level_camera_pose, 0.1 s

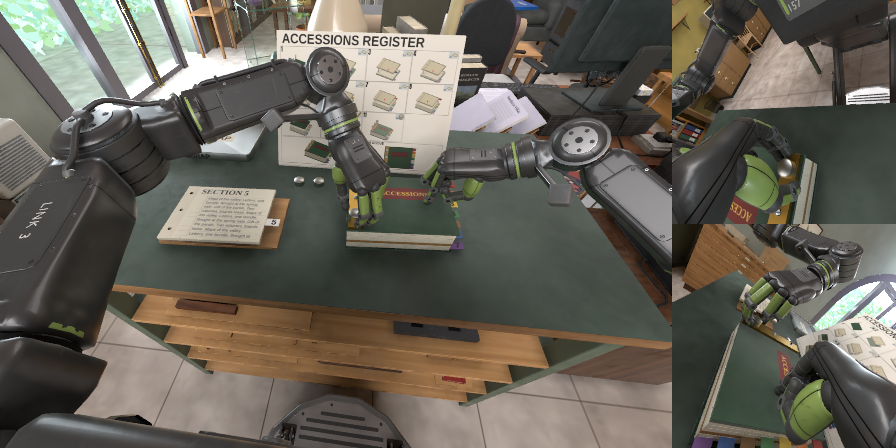R 185 363 380, -34 93 11, -89 -36 30, 0, tips 21 44 80, 17 51 125, 6 44 75, -10 40 66, -20 34 61. L 32 353 338, 0 100 0, -59 0 80, 33, tips 15 -23 124, 24 -71 125, 6 -71 125, -10 -40 66, -22 -40 59. Base. Head 7 49. Camera 431, 0 75 66, 100 0 0
R546591345466593511411464530000t500500500i500500500m500500500r500500500l500500500 L508588334500600500441500580033t500500500i500500500m500500500r500500500l500500500 B500500500 E500500

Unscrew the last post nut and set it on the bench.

R546594345468594510411466530000i500497499m500499499 L508588335500600500440500580026t500495500i500503500m500505500
